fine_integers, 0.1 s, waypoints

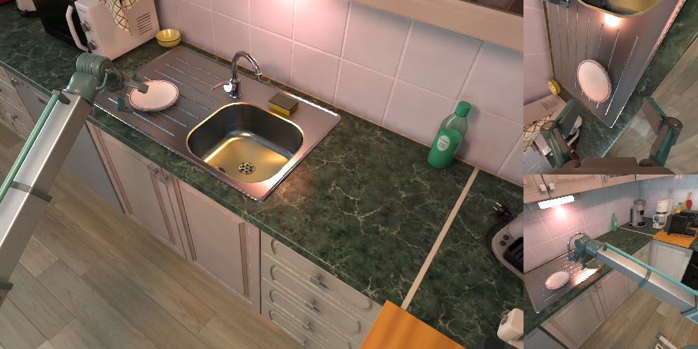R 962 295 174, 53 21 -82, -76 -31 -57, 96. Base. Camera 368 -673 959, 54 40 -74, 60 -80 0
96188,29493,17444,-21600,14598,-4572,9600,0,0,0

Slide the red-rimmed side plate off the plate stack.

97989,36092,17444,-21590,14642,-4651,9600,-42,1,0
